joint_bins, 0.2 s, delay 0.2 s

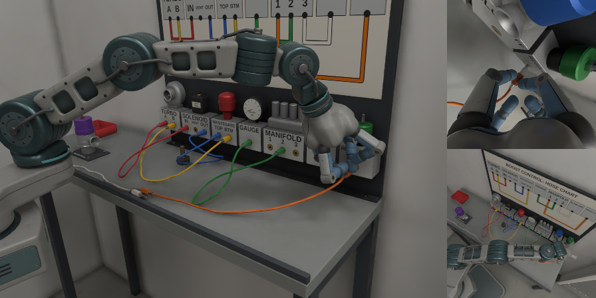R joints -20 69 56 44 -19 50 47, 697 -375 99, 45 -21 -87, 13 -95 29, 27, tips 0 -25 162, 3 0 152, 0 20 124, -21 0 124. Torso joints 565. Base. Camera 61 -771 431, 57 74 -36, 78 -63 -5

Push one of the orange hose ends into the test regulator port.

127 134 128 132 113 115 133 19 128 128 128 128 128 128 128 128 128 128 128 128 128 128 128 128
